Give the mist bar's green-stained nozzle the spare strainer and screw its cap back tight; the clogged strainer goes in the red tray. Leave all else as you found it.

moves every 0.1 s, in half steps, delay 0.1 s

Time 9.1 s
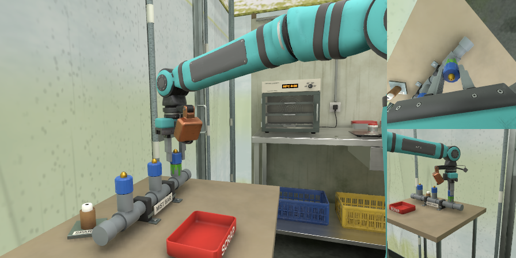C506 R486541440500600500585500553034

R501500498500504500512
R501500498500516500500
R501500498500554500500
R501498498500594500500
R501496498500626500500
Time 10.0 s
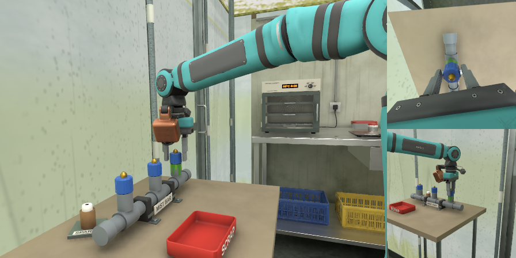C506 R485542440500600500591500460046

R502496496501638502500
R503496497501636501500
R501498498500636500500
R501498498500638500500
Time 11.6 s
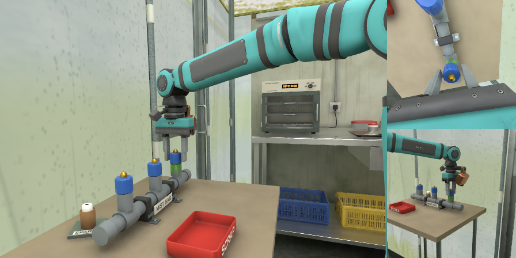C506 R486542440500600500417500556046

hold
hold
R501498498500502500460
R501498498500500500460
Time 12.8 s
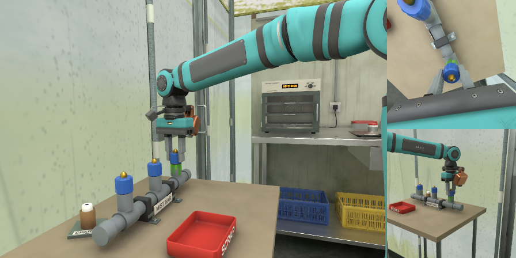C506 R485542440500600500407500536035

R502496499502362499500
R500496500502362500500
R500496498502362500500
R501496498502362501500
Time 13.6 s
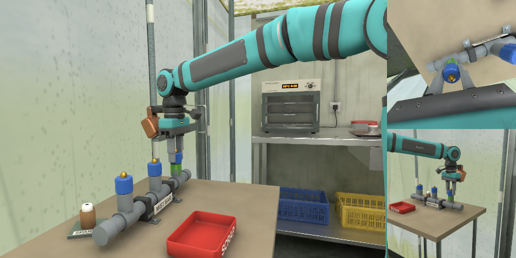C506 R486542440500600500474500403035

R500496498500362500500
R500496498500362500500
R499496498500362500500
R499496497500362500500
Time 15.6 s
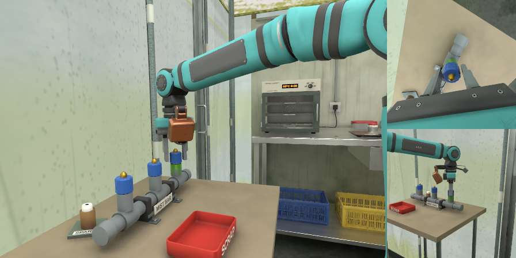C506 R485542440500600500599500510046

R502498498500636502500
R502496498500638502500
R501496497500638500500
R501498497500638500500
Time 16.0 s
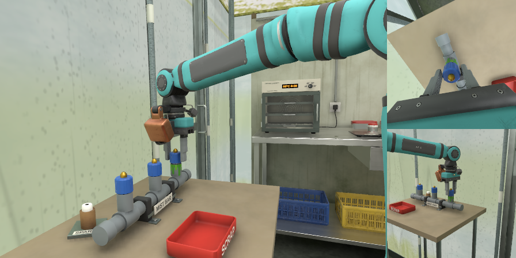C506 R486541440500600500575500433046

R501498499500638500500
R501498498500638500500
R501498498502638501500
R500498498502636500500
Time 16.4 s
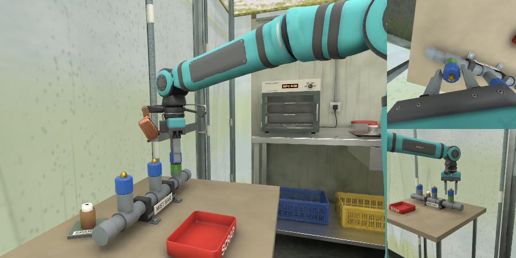C506 R485541440500600500501500400046

R502498498500636500500
R502496498500638502500
R501498497501638502500
R500498497500638500500
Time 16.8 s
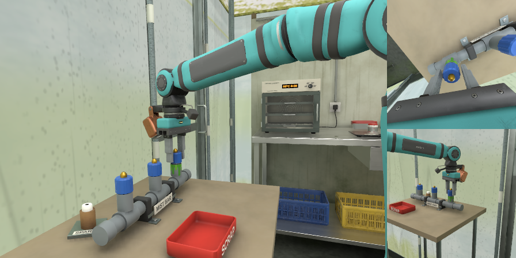C506 R485541440500600500427500432046

R501498499500636500500
R500498500500638500500
R501496498500638500500
R500496498500638500500
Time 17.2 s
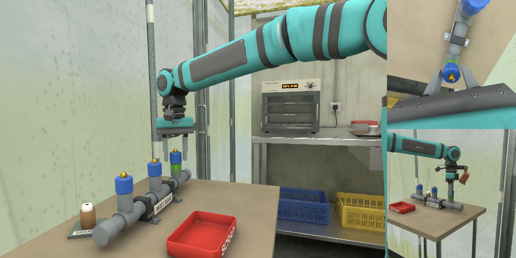C506 R485542440500600500400500508046

R502498498500638500500
R501498498500630500500
R501498497500592500500
hold
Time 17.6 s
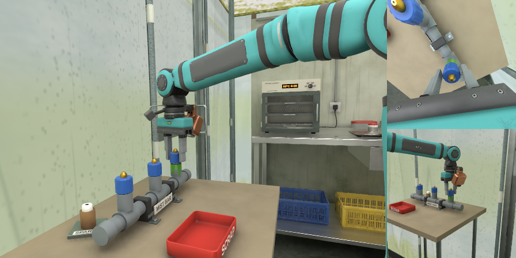C506 R485541440500600500434500575046

R501498499
R501498498500500500460
R501498498500500500460
R501498498500500500464
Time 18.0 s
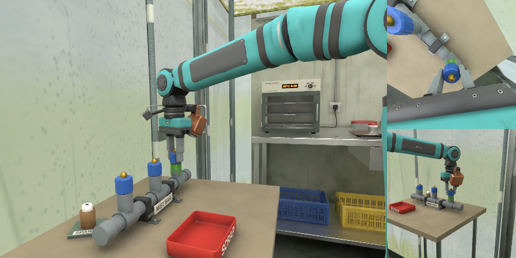C506 R485541440500600500438500578035

hold
R501498498500492500500
R501498498500454500500
R501498498500408500500
R501496499501374499500
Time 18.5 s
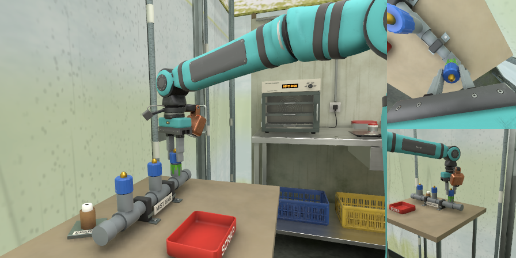C506 R485541440500600500428500569035

R502496499502364499500
R502498499500362500500
R501498498500362500500
R500498498502362500500
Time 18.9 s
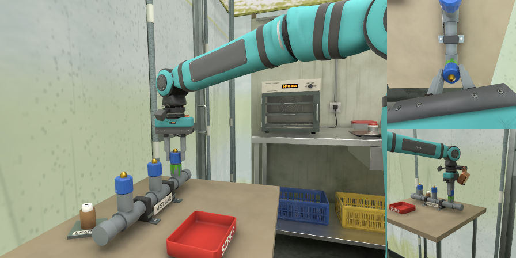C506 R486541440500600500400500495035

R500498498502362500500
R501498498502360501500
R501498498500360500500
R501498499500360500500
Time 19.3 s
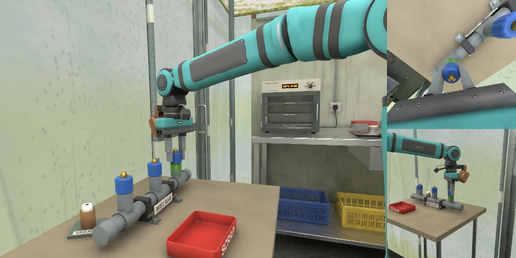C506 R486541440500600500437500422035

R499498498500362500500
R499498498500362500500
R500498498500362500500
R500498498500362500500
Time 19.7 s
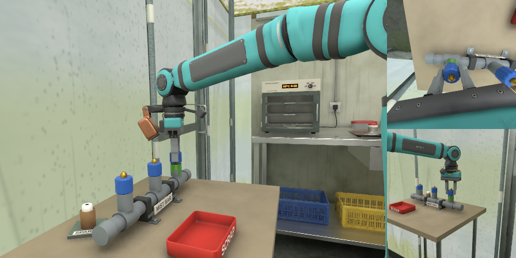C506 R486541440500600500515500401035

R499498498500362500500
R499498497500362500500
R500498497500360500500
R500498497500360500500
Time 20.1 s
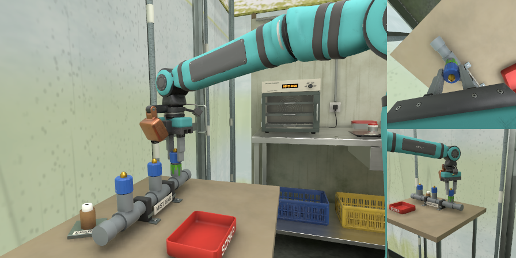C506 R486541440500600500583500445035

R500498496500360500500
R501498496500362500500
R500498496500370500500
R501498496500408500500
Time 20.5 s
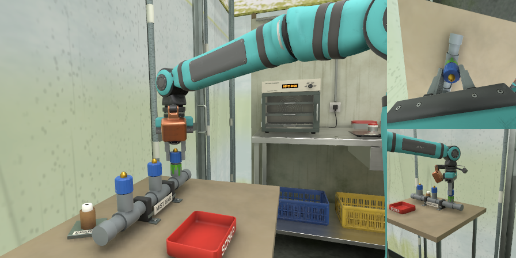C506 R485541440500600500597500525035

R501498496500452500500
hold
hold
hold
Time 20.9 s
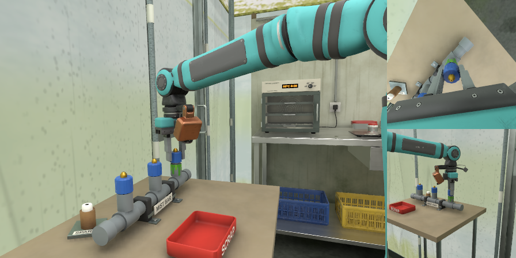C506 R485541440500600500584500554035

R500498496500504500511
R500498496500516500500
R502498497500554500500
R501498498500594500500
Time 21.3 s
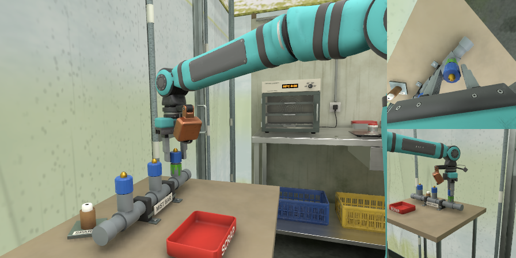C506 R485541440500600500587500549046

R503498499500624500500
R501498498499636502500
R502498498500638502500
R502496498500638502500
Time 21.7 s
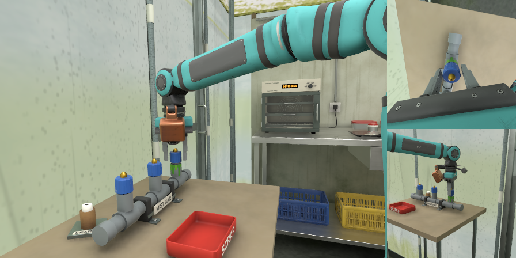C506 R485541440500600500598500480046

R502496499500638500500
R502496499500638500500
R501498499500638500500
R501498498500638500500
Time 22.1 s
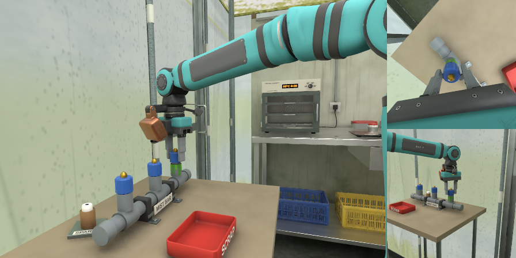C506 R486541440500600500551500414046

R501498498502638501500
R500498498502638500500
R500498498502636500500
R502498498500636502500
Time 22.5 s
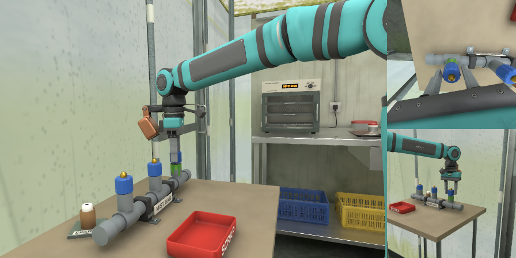C506 R486541440500600500470500405046

R501498497501636502500
R501498497500638500500
R500496497500638500500
R501498498500638500500
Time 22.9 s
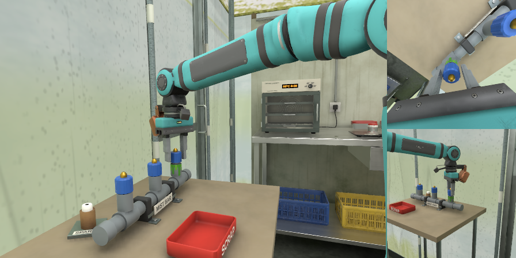C506 R485541440500600500410500457046

R503498499500638500500
R502498498500638500500
R500498498500638500500
R499498498500630500500
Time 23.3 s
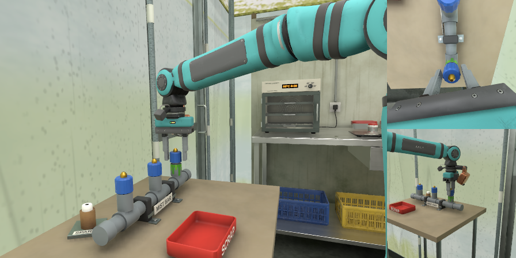C506 R486541440500600500408500538046

R501496497500592500500
hold
hold
R501498498500500500460
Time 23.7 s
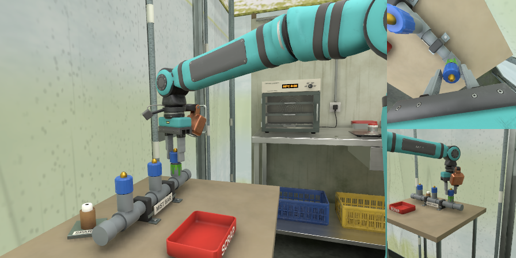C506 R485541440500600500438500578046

R501498498500500500460
R501498498500500500465
hold
R501498498500492500500
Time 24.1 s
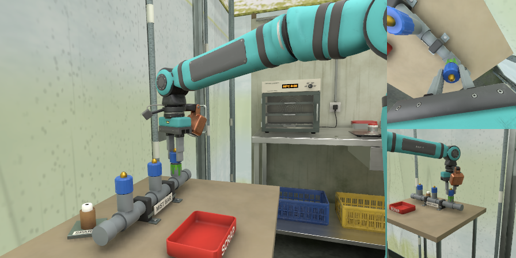C506 R485541440500600500438500578035

R501498498500454500500
R501498498500408500500
R501498499500374500500
R502498499500364500500
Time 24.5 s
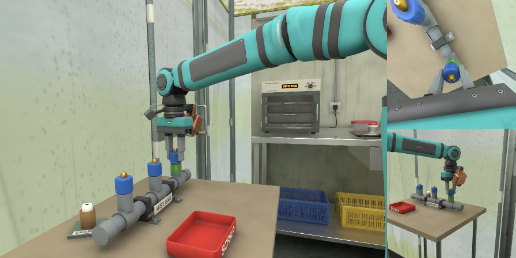C506 R485541440500600500411500545035

R502498499500362500500
R501498498500362500500
R500498498500362500500
R500498498500362500500
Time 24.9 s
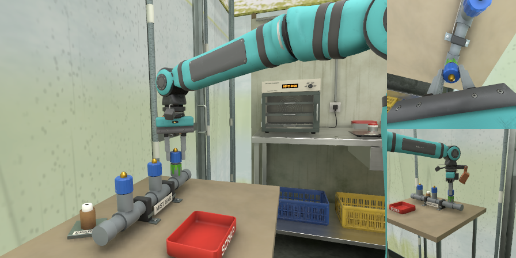C506 R486541440500600500406500465035

R501498498500360500500
R501498498500360500500
R501498499500360500500
R499498498500362500500
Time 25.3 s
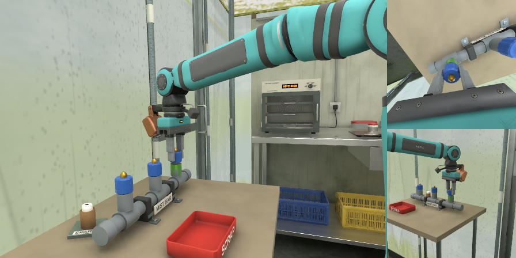C506 R486541440500600500464500407035

R499498498500362500500
R500498498500362500500
R500498498500362500500
R499498498500362500500
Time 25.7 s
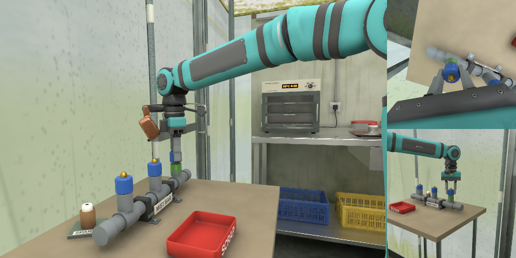C506 R486541440500600500545500411035

R499496497500360500500
R500496497500360500500
R500494497500360500500
R500492496500362500500
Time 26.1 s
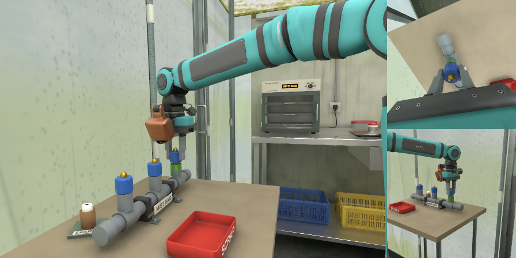C506 R486541440500600500597500474035

R501490496500362500500
R500490496500370500500
R500492498500408500500
R501496498500452500500
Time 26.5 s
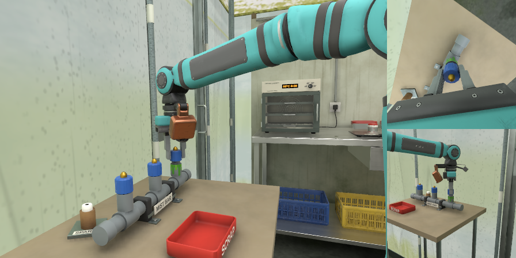C506 R485540440500600500588500548035

hold
hold
hold
R501490498
R501480498500502500500
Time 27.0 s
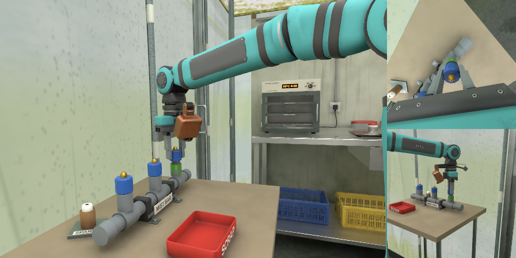C506 R485540440500600500585500553035

R502458497500508500500
R506440494500516500500
R516426486500528500500
R526428478500538500500
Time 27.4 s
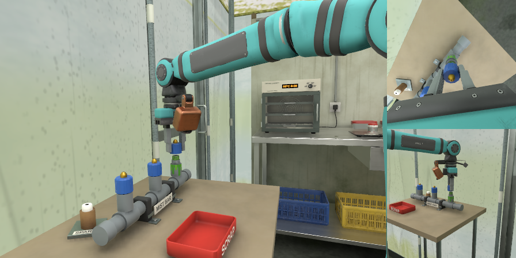C506 R486531439500600500589500546035

R544456464500548500500
R555494455500554500500
R562538450500556500500
R563568450500556500500
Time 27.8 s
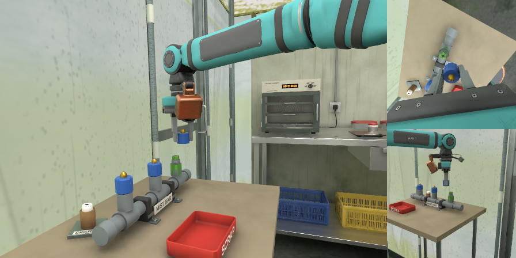C506 R495528433500600500599500517035

R557588453500554500500
R552596456500554500500
R548600460500556500500
R547600464500556500500
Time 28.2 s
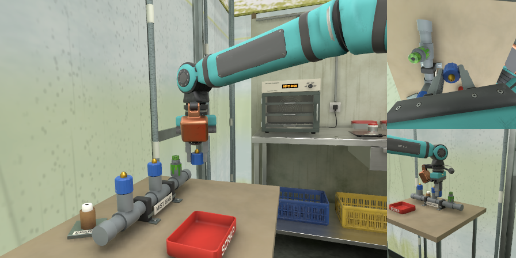C506 R504544425500600500599500484035

R541598467500552500500
R534590473500546500500
R523576480500534500500
R514556487500522500500
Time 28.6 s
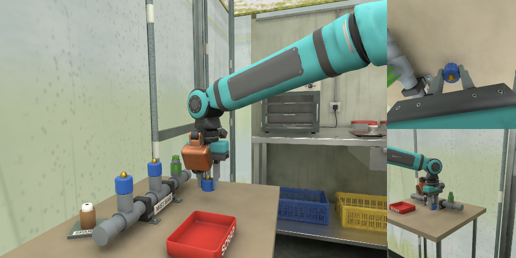C506 R510561420500600500590500456035

R508534494500512500500
R505518497
hold
hold
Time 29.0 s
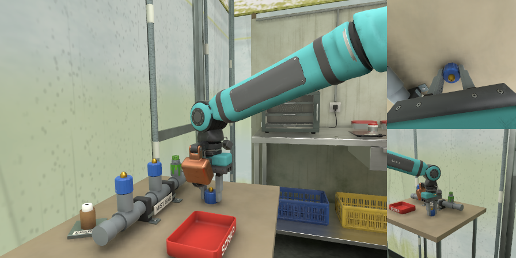C506 R511566420500600500587500451035

hold
R500500500500500500517
hold
hold
hold
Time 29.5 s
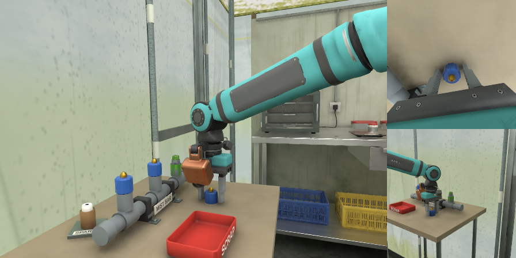C506 R511566420500600500587500451052

R501490497
R501480497
R501460497501502502500
R500438500504510503500
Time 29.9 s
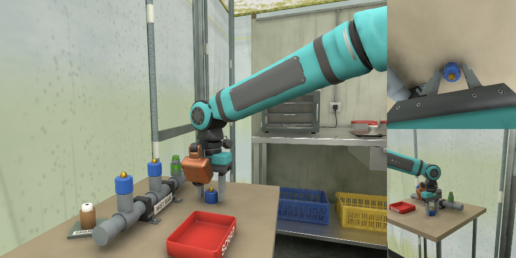C506 R511563420500600500587500451052

R497424504508526509500
R491420508514550517500
R481426515517574527500
R471432522518592534500
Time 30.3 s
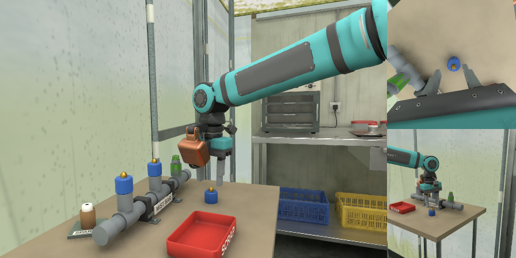C506 R509550421493599508572511431052

R464438529516600543500
R460444532513600548500
R454446534509600555492
R449450537503596560500
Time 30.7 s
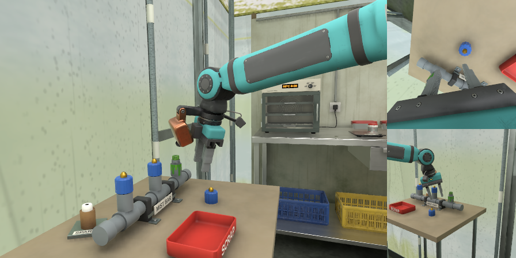C506 R502540426476594525515529406046

R445456542500594565500
R445462543495590568500
R445474543493584569500
R447488543490574565500
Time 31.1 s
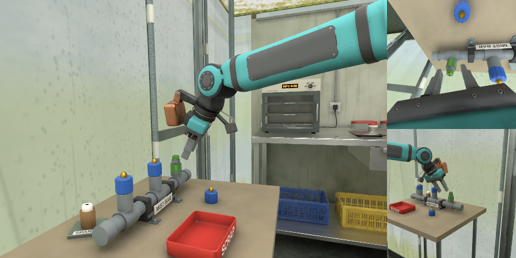C506 R493534434460582541453520414044

R453506539490556553500
R461520535494536536500
R471524528497518521500
R481522518
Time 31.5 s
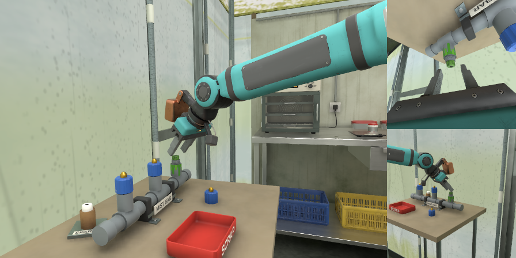C506 R485536441452573549429501430044

R490514510
hold
hold
hold
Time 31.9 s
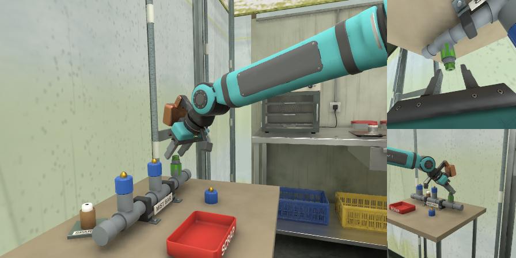C506 R484538442452572550428500430044

hold
hold
R501500501
R501500501500500500471
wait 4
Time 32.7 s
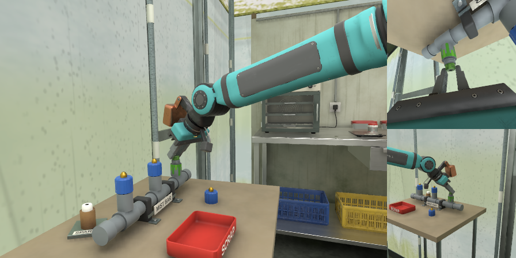C506 R484538442452572549428500430021

R501490499
R501480499500500500490
R501460499
R503444497
R503424494500498500500
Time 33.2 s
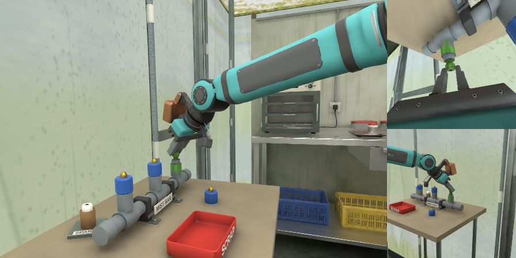C506 R484533442452572549428500430020

R503410486500494500500
R507402467500490500500
R514402446500486500500
R521420418501484501500
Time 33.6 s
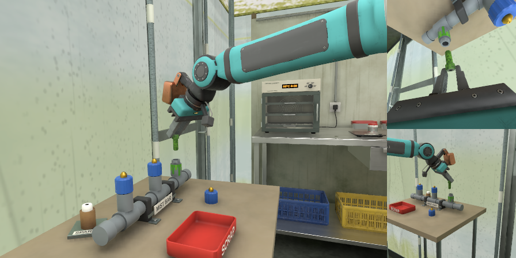C506 R484518438450573547432500427020

R525442398501484501500
R528472381500482500500
R530492375500482500500
R531514372497482500500
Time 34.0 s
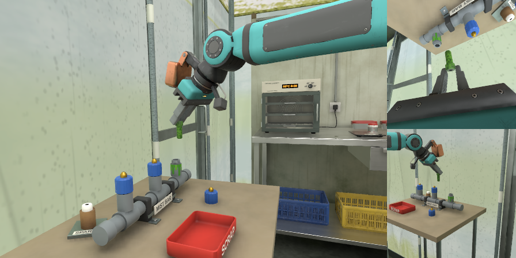C506 R489511419445572542440501420020

R532528373498482501500
R531540375497482500500
R530548378500482500500
R529558382499482498500
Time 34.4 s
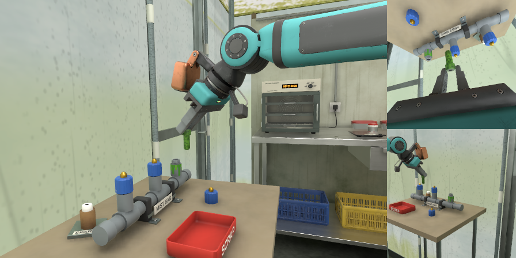C506 R494517397441572536448501414020

R529566386500482500500
R527576395497482499500
R524584401498482501500
R518590417497484499500
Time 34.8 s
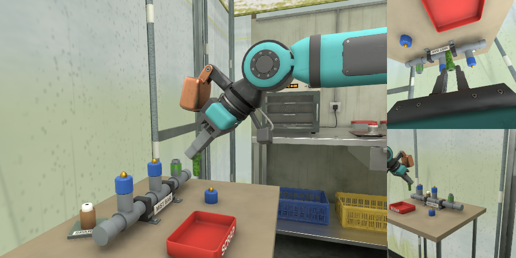C506 R499529379437572530457501410020

R515590433498486501500
R509574457497488499500
R505554476
R503530490
